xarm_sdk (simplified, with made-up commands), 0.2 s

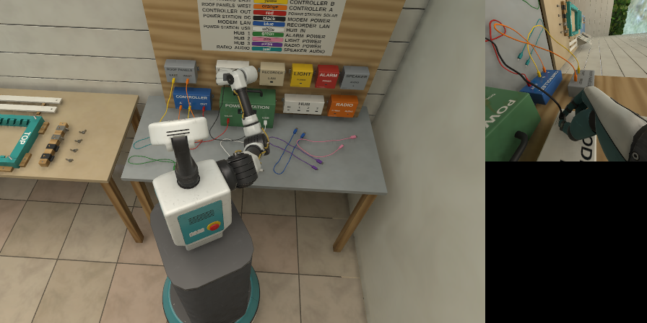R 640 -383 1103, 67 -28 -69, 39 92 0, 0, tips 15 37 123, 16 59 125, 6 45 62, -10 43 56, -22 42 51. Base. Camera -567 90 2168, 54 -26 -80, -42 -91 1
arm.set_servo_cartesian([639.6, -383.1, 1103.1, 179.6, 46.4, 156.5])
arm.set_gripper_position(0)
arm.move_thumb(15.5, 37.1, 123.2)
arm.move_index(15.8, 58.6, 124.9)
arm.move_middle(6.1, 44.7, 62.4)
arm.move_ring(-9.7, 43.4, 55.9)
arm.move_little(-21.9, 41.6, 50.7)
base.move(0.0, 0.0, 0.0)

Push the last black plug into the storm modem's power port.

arm.set_servo_cartesian([642.5, -384.8, 1102.5, 179.6, 46.4, 156.7])
arm.set_gripper_position(4)
arm.move_thumb(17.0, 62.1, 112.2)
arm.move_index(20.5, 33.1, 112.9)
arm.move_middle(6.8, 44.4, 63.1)
arm.move_ring(-10.1, 42.9, 56.4)
arm.move_little(-21.6, 41.6, 50.5)
base.move(0.1, -0.1, 0.0)
